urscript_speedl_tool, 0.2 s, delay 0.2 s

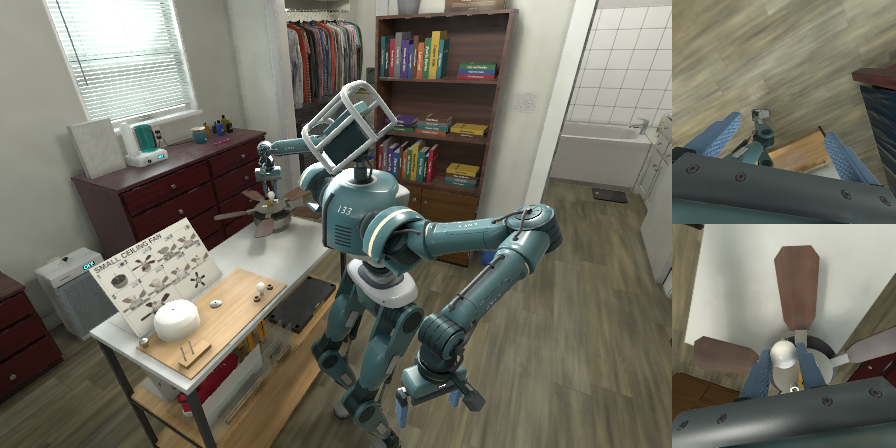R -323 660 1472, 0 100 1, -99 0 -16, 32. L 160 675 427, -1 100 0, -94 -1 -34, 110. Base. Camera 906, -2 49 87, 100 4 0

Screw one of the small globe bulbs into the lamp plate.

speedl(in_tool([-0.234, -0.034, -0.065, 0.01, 0.00, -0.45]), a=5) # right
rq_move(186) # right
speedl(in_tool([0.000, 0.000, 0.000, 0.00, 0.00, 0.00]), a=5) # left
rq_move(0) # left
set_base([0.000, 0.000, 0.00])
